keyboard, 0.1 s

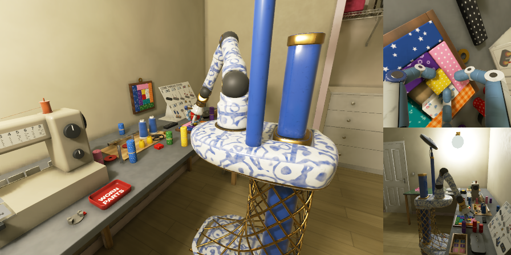R -16 403 1229, -39 89 24, 13 -20 97, 39, tips 0 -31 132, 20 11 131, -25 14 133. Base. Camera 437, -1 34 94, 100 4 0

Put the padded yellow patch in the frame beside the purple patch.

> x15
